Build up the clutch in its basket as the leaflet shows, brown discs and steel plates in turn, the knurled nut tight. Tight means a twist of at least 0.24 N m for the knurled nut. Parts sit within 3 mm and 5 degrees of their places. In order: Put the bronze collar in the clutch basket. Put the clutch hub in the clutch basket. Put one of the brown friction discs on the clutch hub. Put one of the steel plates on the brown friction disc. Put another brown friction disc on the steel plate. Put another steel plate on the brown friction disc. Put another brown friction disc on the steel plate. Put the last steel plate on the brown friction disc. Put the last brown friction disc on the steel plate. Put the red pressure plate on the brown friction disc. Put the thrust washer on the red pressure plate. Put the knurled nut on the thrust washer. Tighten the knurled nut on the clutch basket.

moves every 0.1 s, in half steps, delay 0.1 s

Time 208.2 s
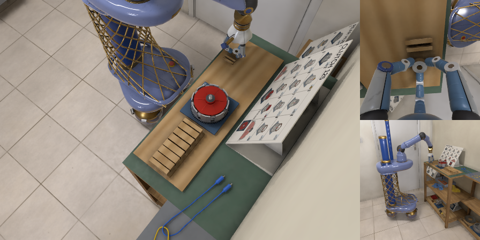C565 R545743443500600500471500596026t500478645i517510645m482510645e475639440

R500494500
R498472498
R495446493
R489432475500494500500e467478501
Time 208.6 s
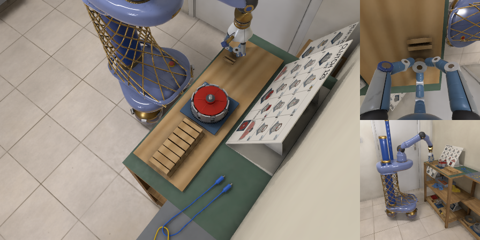C565 R544737443500600500471500596026t500478645i518510645m482510645e473636442

R480432454502488500500
R468446433502484500500
R461456417500482500500
R459464411500482502500
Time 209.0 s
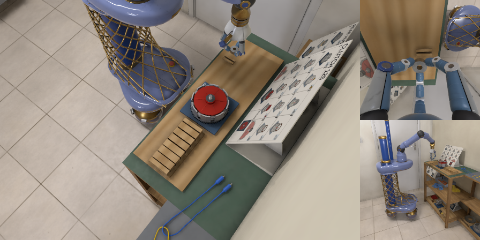C565 R539725431500600500462500593026t500478645i518510645m482510645e465633440

R459466409500482502500
R459472411500486500500e467518482
R455478408500488500500
R456486404500492500500
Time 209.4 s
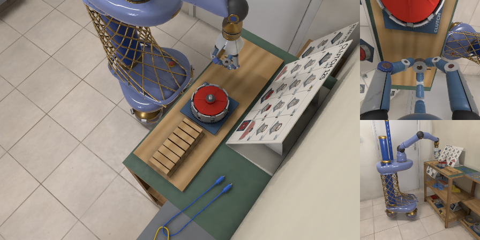C565 R530718411500600501451500587026t500478645i518510645m482510645e456635437

R458492406500496502500
R457496408
R458500413
R468502431
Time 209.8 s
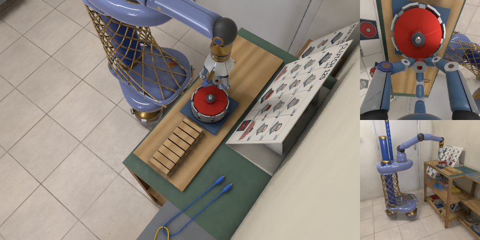C565 R521717390500600501448499585026t500478645i518510645m482510645e454641434

R478502454
R489500475
R497498493498498500500
hold
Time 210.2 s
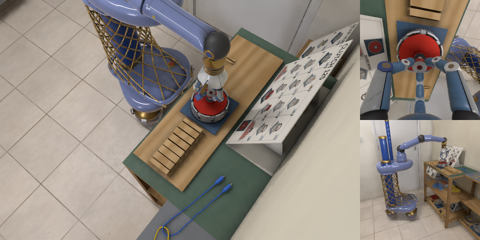C565 R517717381500600501448499585026t500478645i518510645m482510645e454646432

hold
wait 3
R500500500
R500502500
R500510500
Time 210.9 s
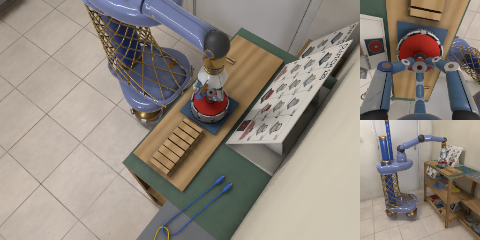C565 R517717381500600500447500585026t500478645i518510645m482510645e454645432

R500520500e495514493
R500522502
R500522502
R500512500
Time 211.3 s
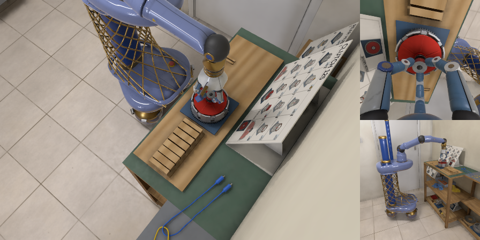C565 R517721381500600500447500585026t500479645i517510645m482510645e453648430

hold
hold
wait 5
R500502500500524500500t500518491i477486485m524487485
R500502500500550500500t500528483i466480473m535481473
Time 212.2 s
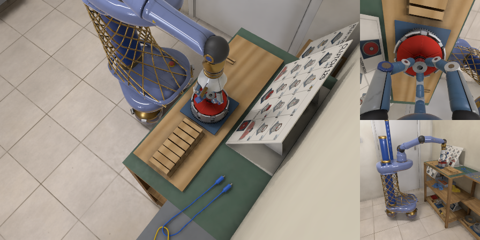C565 R517722381500600500450500586026t500479645i518510645m482511645e453648430

R500502500500576500500t500529483i465480472m535480472
R500502500498596500500
R500500500498604502500i464481471e511488507
R500500500500604500500t500528483
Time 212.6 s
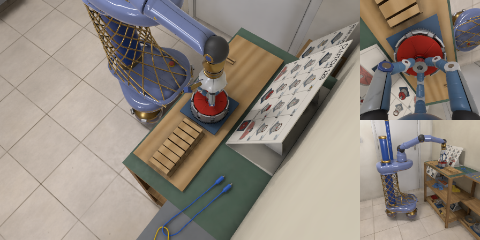C565 R517722381500600500510500600024t500480645i518509645m484511645e455645432

R500500500500604500500
R500500500498602500500
R500500500498604500500
R500500500500604500500
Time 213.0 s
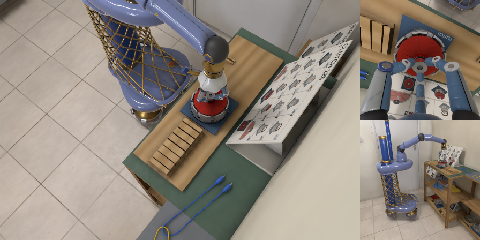C565 R517722381500600500584500554024t500480645i518510645m483511645e458641434

R500500500500604500500e513492507
R500498500498604500500
R500498500498604500500
R500498500500602500500
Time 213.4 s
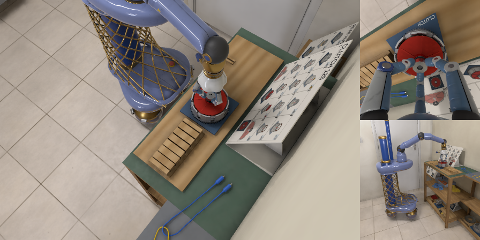C565 R517722381500600500597500477024t500480645i518510645m483511645e461638437

R500498500500604500500
R500498500498604502500e514492509
R500498500498604502500
R500498500498604500500
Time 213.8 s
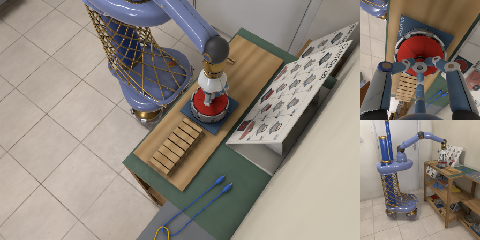C565 R517723381500600500559500419024t500480645i518510645m483511645e464637438

R500498500498604500500i464481472m534478472
R500498500500604500500
R500498500500602500500
R500496500498604500500
